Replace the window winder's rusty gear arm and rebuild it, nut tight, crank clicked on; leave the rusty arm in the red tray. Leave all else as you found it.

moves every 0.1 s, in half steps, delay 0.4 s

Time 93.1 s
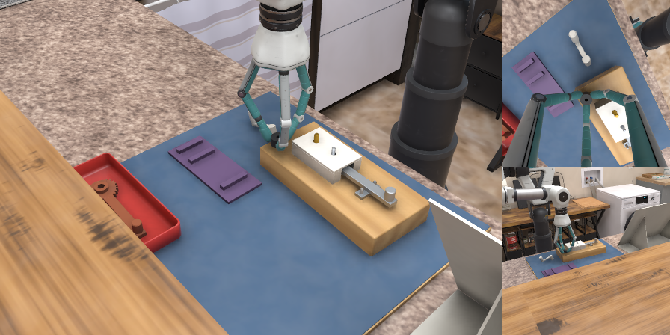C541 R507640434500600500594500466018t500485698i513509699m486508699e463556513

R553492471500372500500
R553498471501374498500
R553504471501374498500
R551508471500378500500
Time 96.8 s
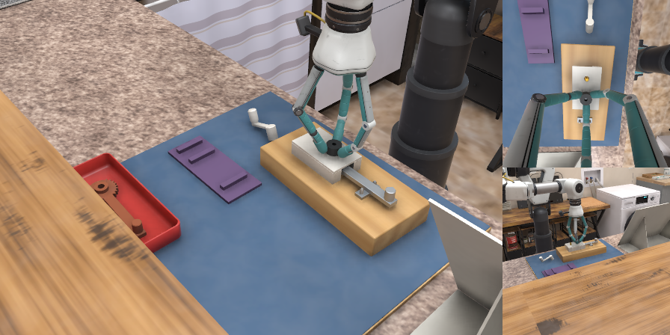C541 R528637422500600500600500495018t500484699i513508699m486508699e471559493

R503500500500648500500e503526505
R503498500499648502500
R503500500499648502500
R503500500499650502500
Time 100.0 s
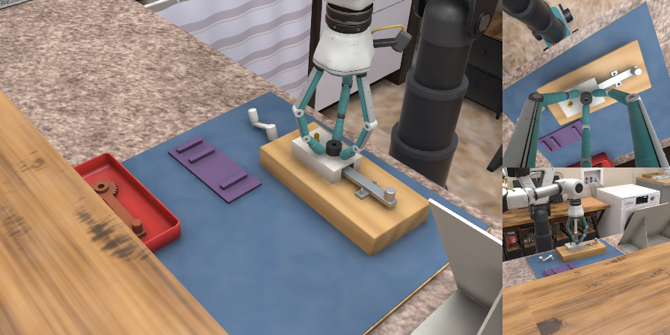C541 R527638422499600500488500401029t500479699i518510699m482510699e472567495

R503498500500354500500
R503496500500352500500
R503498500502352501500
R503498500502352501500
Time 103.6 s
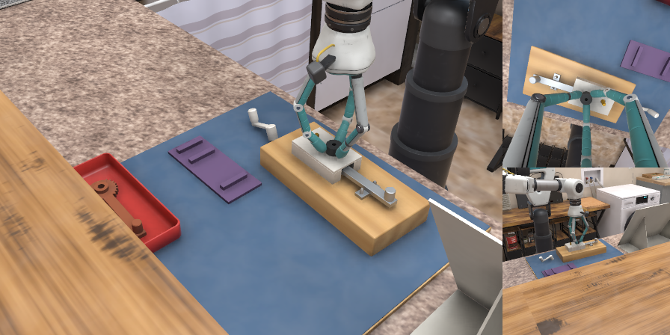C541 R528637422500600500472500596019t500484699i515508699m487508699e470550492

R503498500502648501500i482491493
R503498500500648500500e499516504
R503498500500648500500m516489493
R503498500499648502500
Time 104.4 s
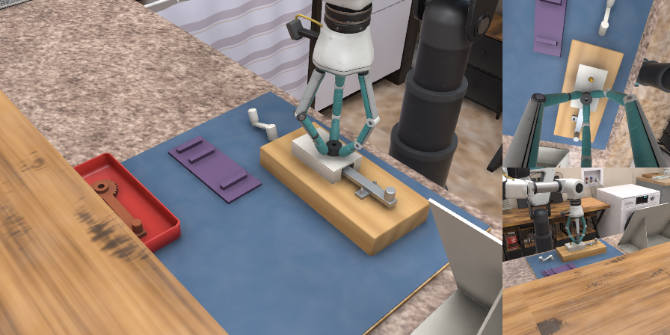C541 R527637422500600500599500516019t500484699i514508699m487508699e470556493

R503498500499648502500i482492493
R503498500499648502500
R503498500499648502500e501522506
R503498500500648500500
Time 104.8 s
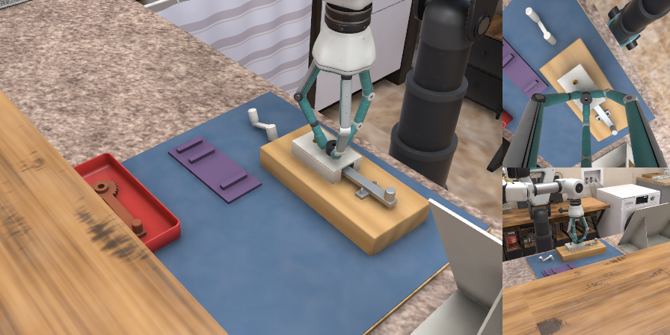C541 R527637422500600500576500436019t500484699i514508699m487508699e471560493

R503498500500648500500
R503498500500650500500
R503498500500648500500
R503498500499648502500e503524505
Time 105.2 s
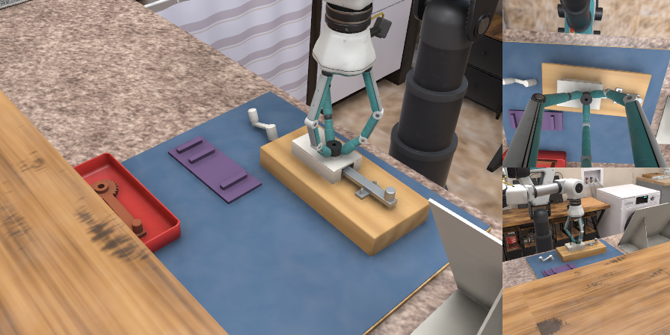C541 R527637422499600500501500400019t500484699i514508699m487508699e471564494

R503498500499648502500i482493493
R503498500499646502500
R503498500500636500500
R503498500500618500500
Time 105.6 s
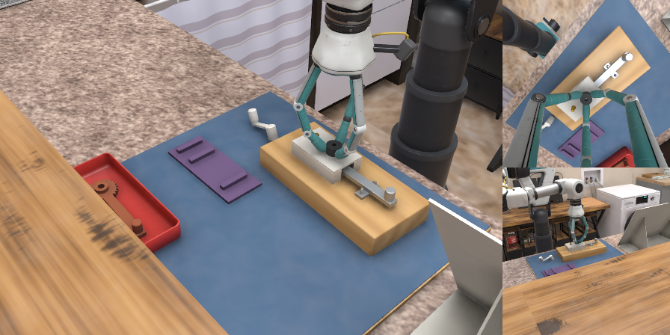C541 R528638422500600501425500434019t500484699i514508699m487508699e472569494

R503498500500580500500t500509497i485494495m514491494
R503498500499542502500
Rt500507498i488496496m512492496
hold
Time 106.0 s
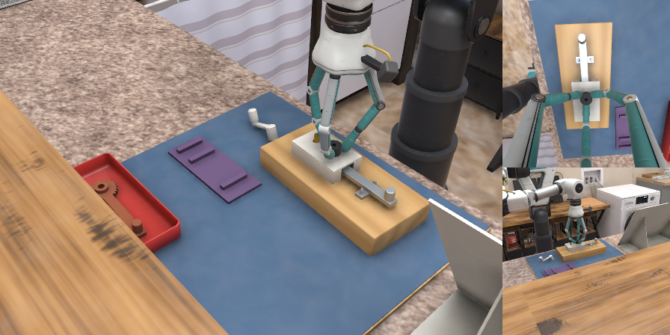C541 R528638422500600500401500510019t500484699i514508699m486508699e473574495

hold
R503498500500498500500t500506498i491497497m509494496
R503498500500490500500t500502499i497499499m503498499
R503498500500462500500t500499500i501500500m499500500
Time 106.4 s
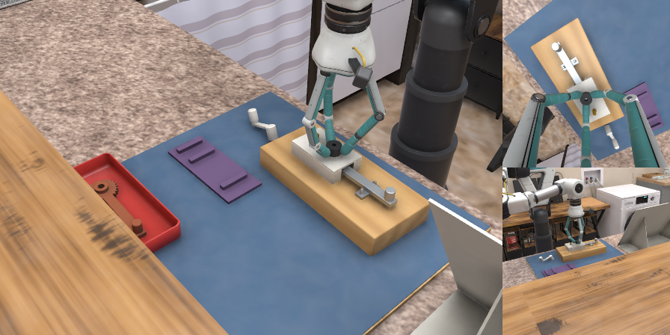C541 R527638422500600500407500536019t500484699i513508699m486508699e474575495

R503498500500426500500t500499500i501500500m499501500e492476501
R504498501502390501500t500498500i502501500m499501500
R503498500502370501500t500498500i502501500m499502500
R503498500500358500500t500498500i502501500m499502500
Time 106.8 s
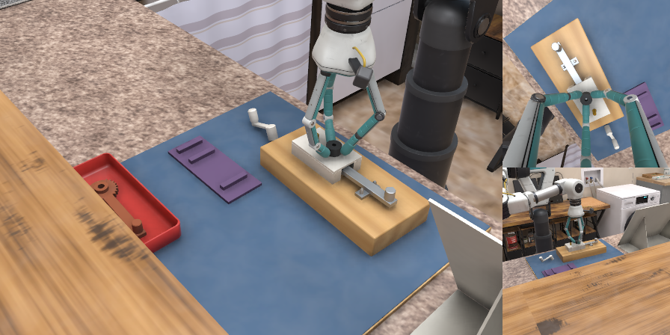C541 R527638422500600500406500533021t500483699i514509699m485508699e474575495

R503498500501354498500i502501500m498502500
R502498501501352498500t500499500i502501500
R503498500500352500500e493468499
R503500500500354500500t500499500i501500500
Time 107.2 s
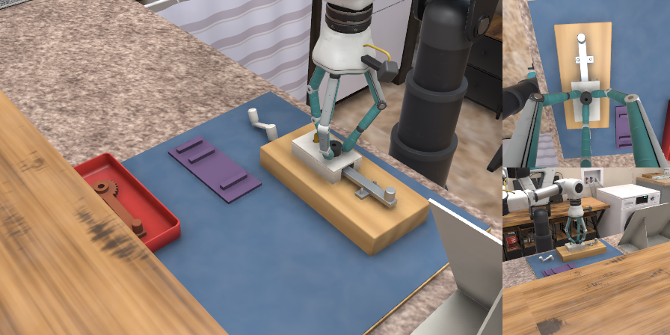C541 R527637422499600500404499473026t500481699i516510699m483509699e472570494

R503498500500354500500
R504498501502352501500t500499501
R503498500502352501500
R504498498502352501500
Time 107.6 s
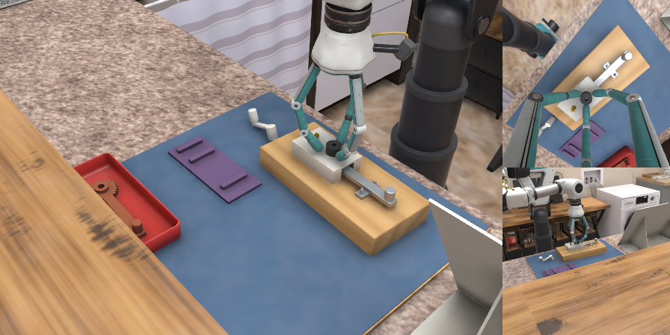C541 R527637422500600500468500405030t500479699i518511699m481511699e471565494

R503498500500354500500e496472499
R503498500501352498500
R503498500501352498500
R503498500502352501500
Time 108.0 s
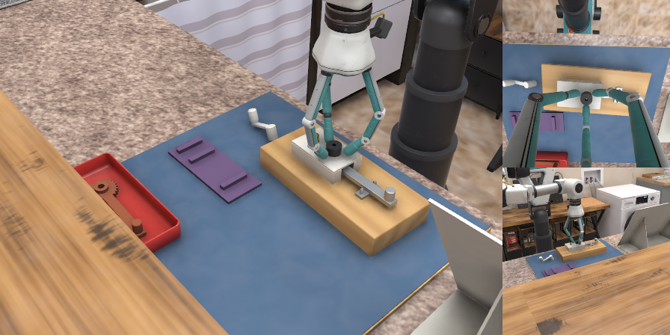C541 R527637422499600500550500413030t500478700i518511699m481511699e471561493

R503498500500354500500
R503498500500354500500
R502500501500352500500e498474499
R503500500500352500500
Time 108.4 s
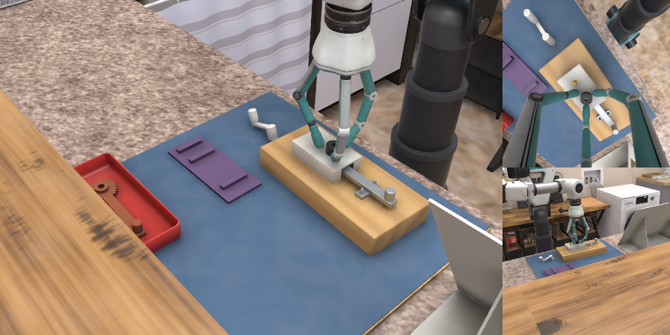C541 R527638422500600500596500471030t500478700i518511699m481511699e470557493

R503498500500352500500
R504498501500352500500
R503498500500352500500
R503498500500352500500
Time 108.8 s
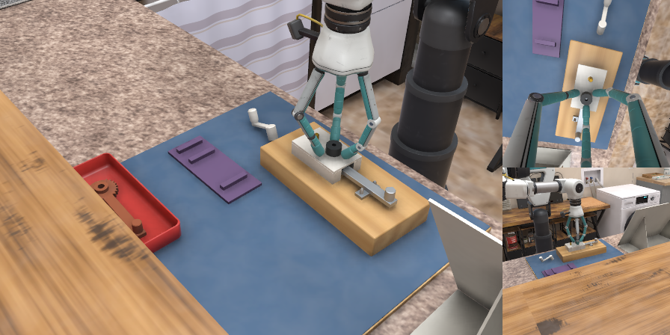C541 R527638422500600500585500553030t500478700i518511699m481511699e470553492

R503498500500356500500
R503498500500366500500
R503498500500382500500e499484502
R503498500500420500500
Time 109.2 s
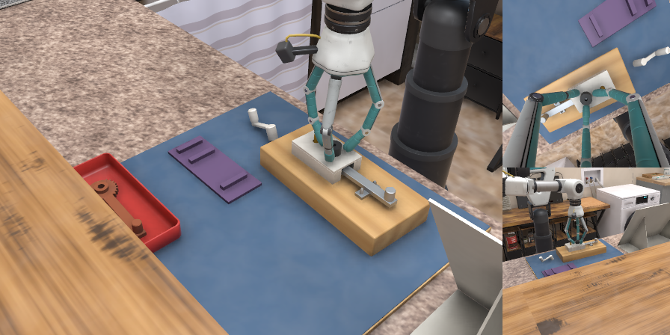C541 R527638422500600500505500600030t500478700i518511699m481511699e470550492

hold
hold
hold
hold
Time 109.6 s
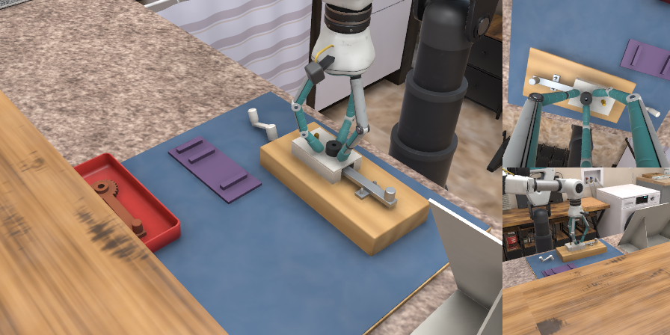C541 R527638422500600500443500582030t500478700i518511699m481511699e470548491

Rt500504500i498499500m502499500
Rt500506500i496498500m504498500
Rt500506500m504498500
Rt500506500i496498500m504498500
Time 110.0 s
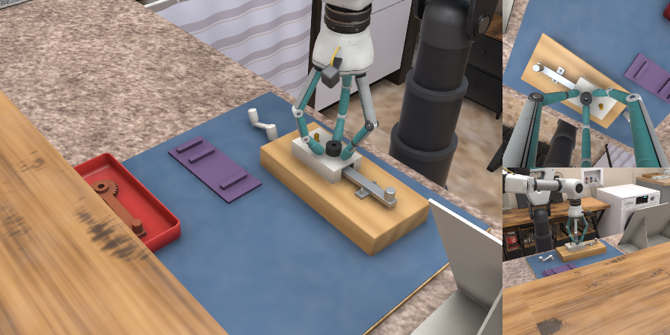C541 R527638422500600500435500576030t500478700i518511699m481511699e470548491

Rt500501499i496498500m500499500
Rt500503499i499499500m501499500
Rt500508497i493496497m508495497
Rt500513496i488493495m514492495
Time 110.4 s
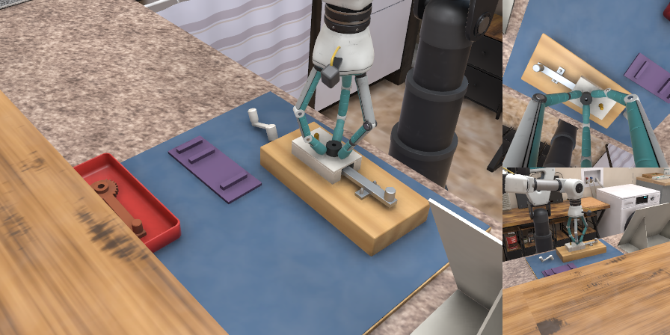C541 R528637422500600500435500576022t500483700i514509700m484509700e470548491

R503498500502504501500m513493495
R503498500500534500500
R502498501500572500500t500511497
R502498501499610502500
R502498501499632502500e499514504
R503498500500642500500t500512496i487493495
R503498500500646500500t500513496i486492495m514492495
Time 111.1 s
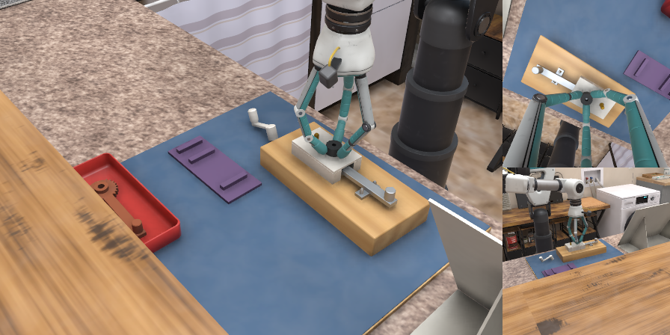C541 R528638422500600500448500585019t500485699i514508699m486509699e470548492

R502498501500648500500t500514495i484491494m516490494e498516503
R502498501502648501500t500515495i483490493
R503498500500648500500
R503498500500648500500
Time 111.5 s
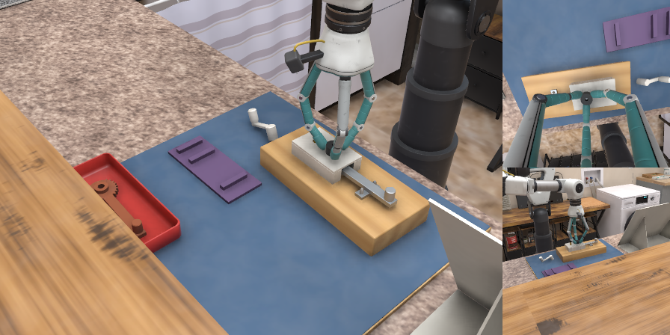C541 R527638422500600500523500597019t500485699i514508699m486509699e470551492

R504498501499648502500m517490493
R504498501500648500500
R504498501500648500500
R503498500500648500500e502518504
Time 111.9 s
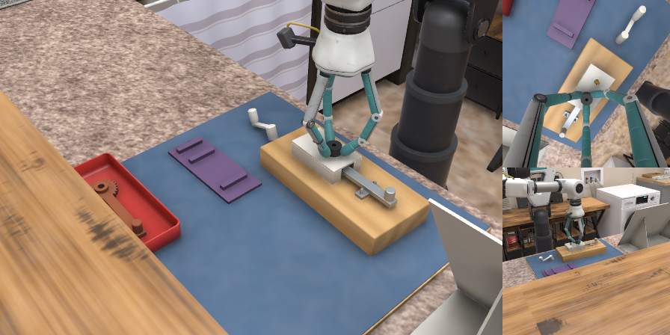C541 R527638422500600500589500546018t500485699i514508699m486508699e470554493

R504498501500648500500
R504498498500648500500
R504498498500648500500
R504498498500648500500
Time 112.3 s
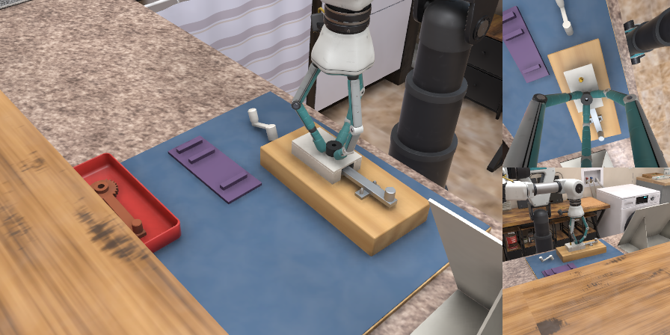C541 R527638422500600500588500453018t500485699i514508699m486508699e470558493

R504498498499648502500e502522504
R504498498499648502500
R504498498499648502500
R504498498500648500500
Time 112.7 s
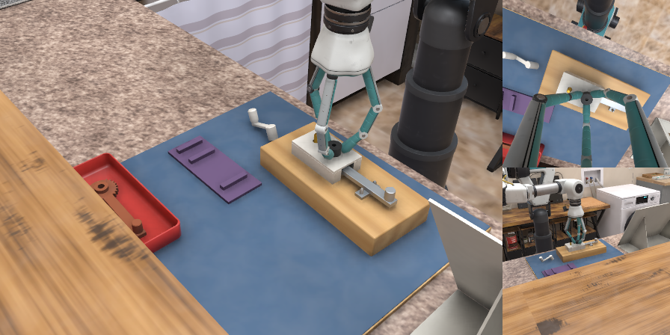C541 R527638422500600500532500405018t500485699i514508699m487508699e471562494

R502498497500648500500e503526505
R502498497500648500500i482491493m516490494
R501498498499648502500
R501498498499646502500
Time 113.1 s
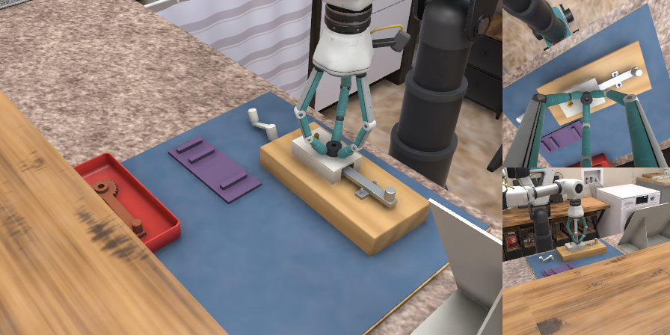C541 R527638422500600500450500414018t500485699i514508699m487508699e472567494

R501498498499636502500
R501498498499618502500e505524507
R501498498499580502500
R501498498500542500500t500513496i484491494m515492494
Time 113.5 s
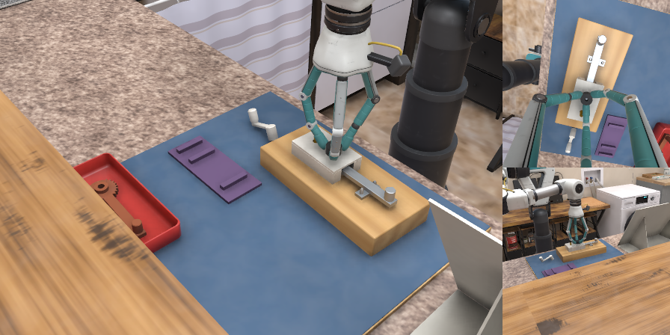C541 R528638422500600500402500481018t500485699i514508699m486508699e473572495

Rt500514495i483490493m517491493
hold
Rt500514496
hold
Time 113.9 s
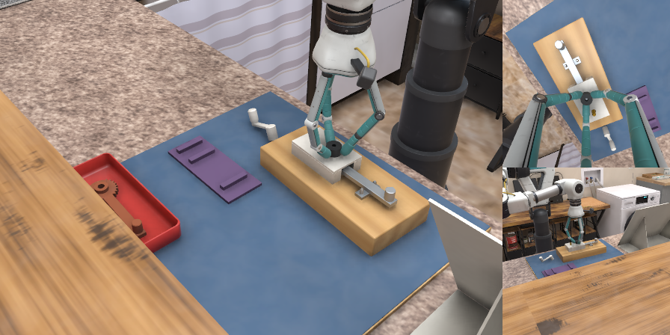C541 R528638422500600500406500535018t500485699i513508699m486508699e474575495

Rt500507498i491495497m509495497
R500498500499496502500t500500499i499500500m500500501
R500498500499476502500t500499500i501500500m499500500
R502498501502442501500t500499500i502501500m499501500
R503498500502406501500t500499500i502501500m499502499
R503498500502378501500t500498500i503502500m499502500
R503498500500362500500t500497500m498501500e490466500
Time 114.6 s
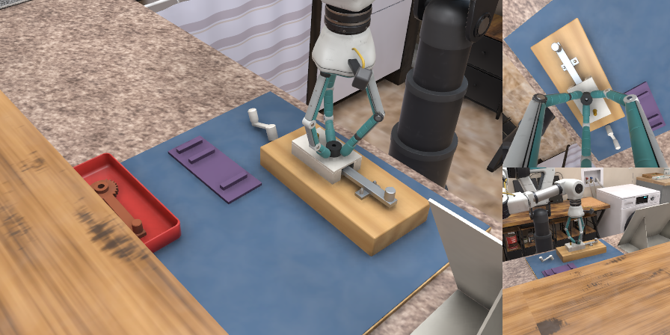C541 R528638422500600500406500535021t500483699i514509699m484508700e473575495

R503498500500356500500
R504500501501354498500
R504498501501354498500i501500500
R503498500501352498500t500499500
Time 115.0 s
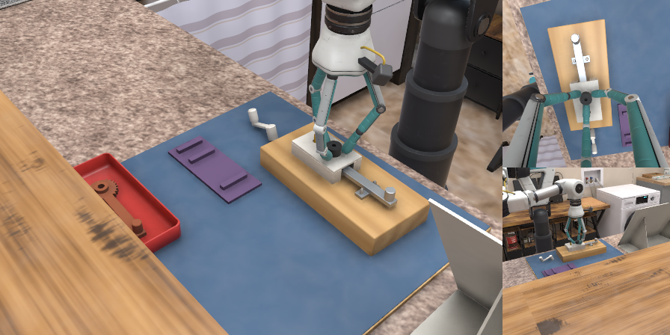C541 R527638422499600500402499482026t500481700i517510699m483510699e473571494

R503498500500352500500m499501500e494470498
R503498500500352500500
R503498500502352501500
R503498500500352500500
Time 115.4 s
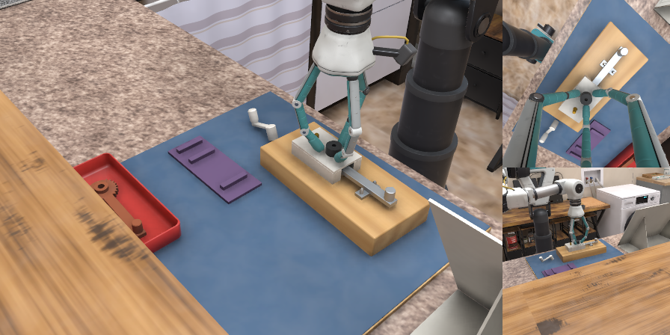C541 R527638422500600500457500410029t500479700i518511699m482510700e471566494

R503498500502354501500
R503498500500354500500e497470498
R504498501500354500500
R503498500500352500500
